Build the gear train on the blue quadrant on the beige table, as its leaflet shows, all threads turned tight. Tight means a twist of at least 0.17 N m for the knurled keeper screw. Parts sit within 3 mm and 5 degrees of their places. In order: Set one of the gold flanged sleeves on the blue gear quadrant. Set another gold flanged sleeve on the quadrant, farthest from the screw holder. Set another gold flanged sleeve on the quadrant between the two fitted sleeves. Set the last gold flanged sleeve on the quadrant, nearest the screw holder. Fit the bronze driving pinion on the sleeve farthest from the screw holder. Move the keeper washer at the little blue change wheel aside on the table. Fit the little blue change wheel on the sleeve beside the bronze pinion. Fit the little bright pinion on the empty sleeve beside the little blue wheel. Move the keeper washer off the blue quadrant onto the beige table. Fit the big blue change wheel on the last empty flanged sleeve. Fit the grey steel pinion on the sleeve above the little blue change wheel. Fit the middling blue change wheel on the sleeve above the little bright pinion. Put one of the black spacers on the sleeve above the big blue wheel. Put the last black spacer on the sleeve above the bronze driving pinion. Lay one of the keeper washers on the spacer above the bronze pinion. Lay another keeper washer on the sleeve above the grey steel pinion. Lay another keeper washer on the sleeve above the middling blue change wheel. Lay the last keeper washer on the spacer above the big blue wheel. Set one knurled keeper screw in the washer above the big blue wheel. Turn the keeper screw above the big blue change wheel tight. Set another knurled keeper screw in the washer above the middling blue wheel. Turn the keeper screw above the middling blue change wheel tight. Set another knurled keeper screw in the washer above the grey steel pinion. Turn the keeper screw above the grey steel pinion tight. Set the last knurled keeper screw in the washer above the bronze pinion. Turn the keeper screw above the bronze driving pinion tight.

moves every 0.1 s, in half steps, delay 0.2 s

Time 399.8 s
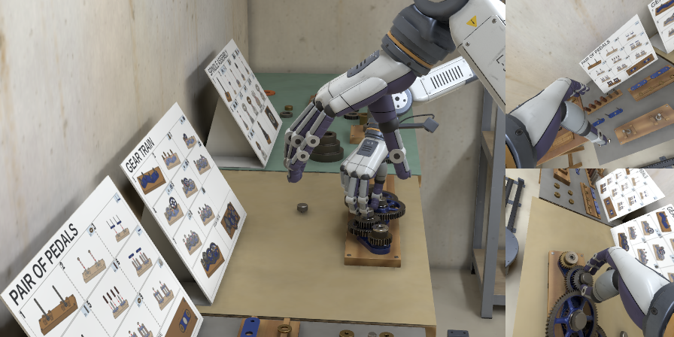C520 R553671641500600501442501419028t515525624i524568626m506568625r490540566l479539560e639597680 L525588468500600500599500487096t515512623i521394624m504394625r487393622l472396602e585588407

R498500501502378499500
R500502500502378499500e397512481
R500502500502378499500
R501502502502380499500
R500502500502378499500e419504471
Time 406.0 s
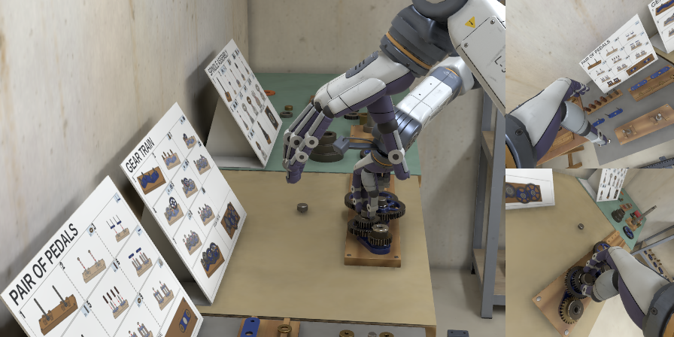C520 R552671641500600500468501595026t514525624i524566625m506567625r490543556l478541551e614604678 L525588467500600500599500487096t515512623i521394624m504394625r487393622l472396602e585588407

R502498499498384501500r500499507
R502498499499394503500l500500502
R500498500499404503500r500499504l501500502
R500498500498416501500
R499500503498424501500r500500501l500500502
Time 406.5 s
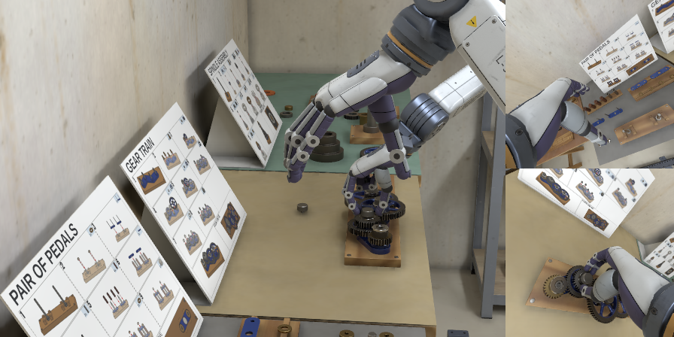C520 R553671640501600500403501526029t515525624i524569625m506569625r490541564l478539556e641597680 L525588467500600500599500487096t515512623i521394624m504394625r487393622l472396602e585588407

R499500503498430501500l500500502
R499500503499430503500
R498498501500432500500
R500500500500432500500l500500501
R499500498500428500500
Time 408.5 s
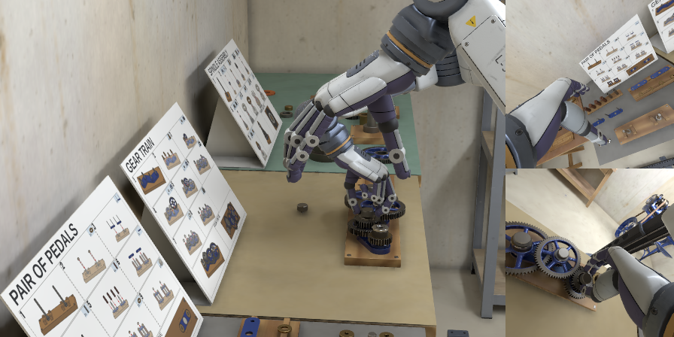C520 R553671641500600499600500493029t515524624i524569625m506569625r490540566l479539560e597602671 L525588468500600500599500487096t515512623i521394624m504394625r487393622l472396602e584588407

hold
hold
Rt500505500i500492500m500496500
Ri500491500
Rt500505500i499495500m500496500
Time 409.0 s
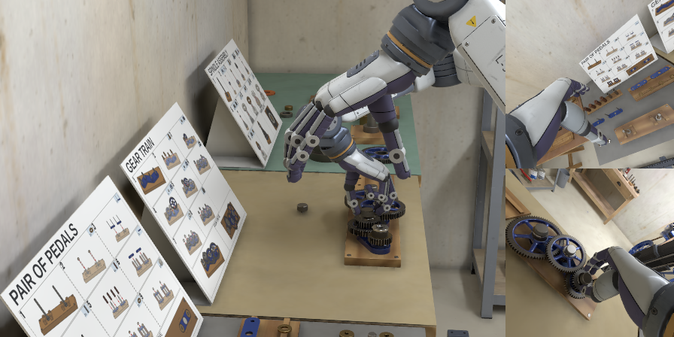C520 R553671641500600500599500512029t515524624i524569625m506569625r490540566l479539560e595602671 L525588468500600500599500487096t515512623i521394624m504394625r487393622l472396602e585588407

Rt500502500i499500500m500495500
Rt500499500
Rt500501500i500498500m500501500
Rt501506498i500496499m500500499l500500499
Rt501510498i499495499m500498499r500500497l501500497
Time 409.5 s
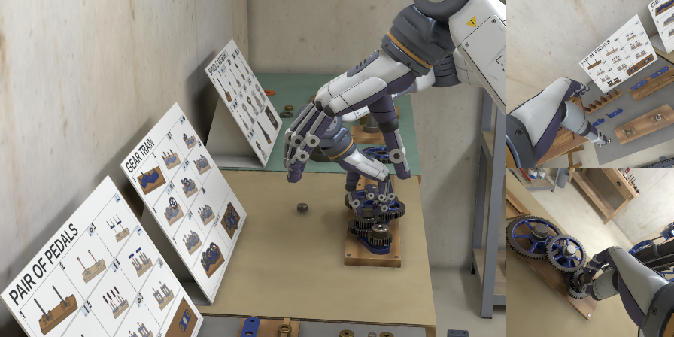C520 R553671641500600500599500512020t515528625i524563626m506563625r490540566l478539560e595602671 L525588468500600500599500487096t515512623i521394624m504394625r487393622l472396602e585588407

R500500500500512500500t501507498i499496499
R500500500501552502500t501507498r500500497l501500497
R501500502501594502500t501508498i499495498m500497499r500500497l500500498
R503500501500618500500l500500498e551500523
R503500501500620500500t502509498i499494498r499500497l500501498
R502500499500620500500t503511498m500497499l501501498
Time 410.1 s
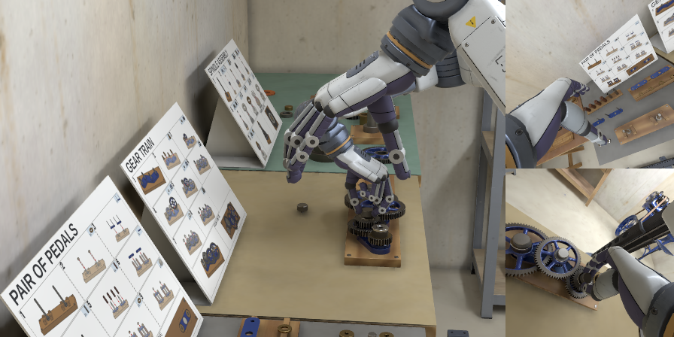C520 R553671641500600500596500471018t514529624i524562625m506562625r491540561l479539556e598603672 L525588467500600500599500487096t515512623i521394624m504394625r487393622l472396602e585588407

R502500499498620501500t503512497m499496498r500501497l500501498
R502500499498622501500l500501498
R502498499501622502500r500501498
R502498499501622502500m500497499l500501499
R502498499499618503500
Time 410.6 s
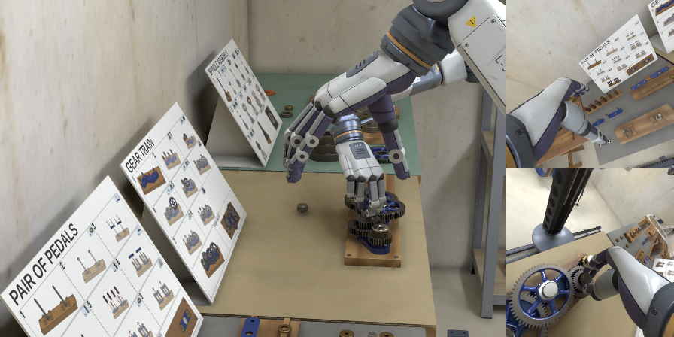C520 R553671641501600500526500403017t514530624i524562625m506562624r490541557l479541552e616602678 L525588468500600500599500487096t515512623i521394624m504394625r487393622l472396602e585588407

R501498497499614503500i499494498r500501499l500501499
R501498497501606502500
R501498497501592502500
R501498497501580502500
R501498497501572502500
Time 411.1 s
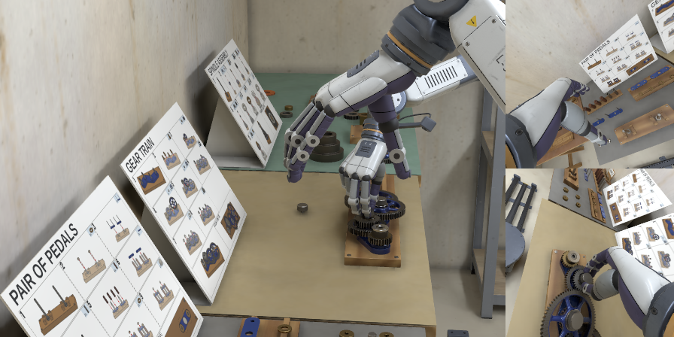C520 R553671641501600501436501423017t514530624i524562625m506562625r490542556l478542551e639597680 L525588468500600500599500487096t515512623i521394624m504394625r487393622l472396602e585588407

R501498497500568500500
R501498497500568500500e516502498
R501498497500568500500 Le500500500
R501498497501570502500
R501498497501576502500
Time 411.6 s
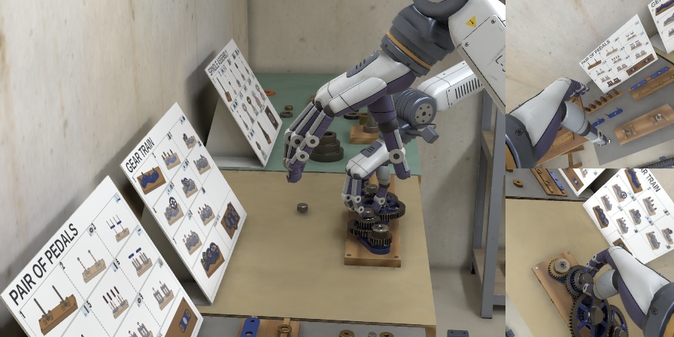C520 R553671641501600500404501473017t514530624i524562625m506563625r490542556l478542551e646595680 L525588468500600500599500487096t515512623i521394624m504394625r487393622l472396602e585588407

R499498498501584502500
R499498498502594499500
R499498498502606499500t504510497i499492498m500495498r499501500e407528503
R497498499502616499500
R497498499503622501500e365528487
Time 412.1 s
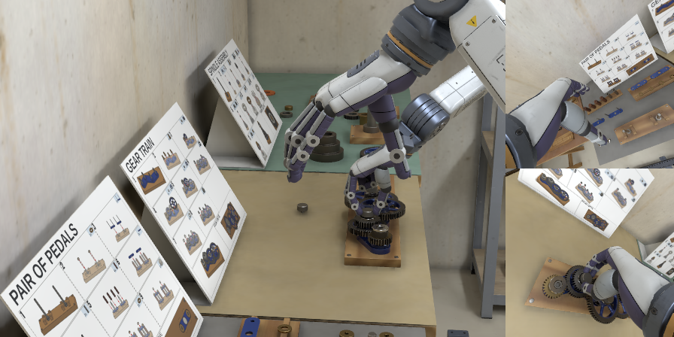C520 R553671641500600499409501541017t514531624i524563625m506563625r490542556l478542551e641597680 L525588468500600500599500487096t515512623i521394624m504394625r487393622l472396602e585588407

R499500498502622499500
R499500498504620499500
R499500498501610497500
R499498498501568497500
R499498498501528497500
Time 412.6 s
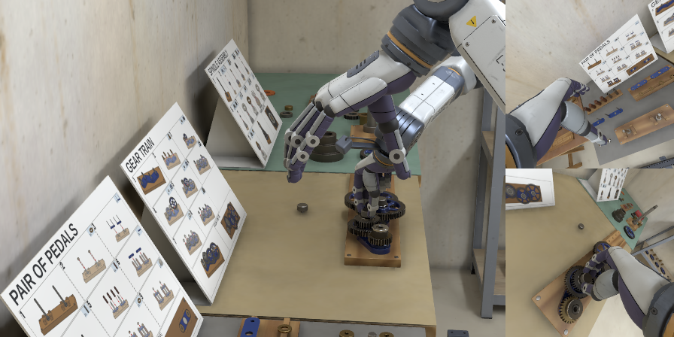C520 R553672641499600500486500599017t514530624i524562625m506562624r490543556l478542551e613604677 L525588467500600500599500487096t515512623i521394624m504394625r487393622l472396602e585588407

hold
Rt503508498i499495498m500498499
Rt503507499
hold
hold
R497498499
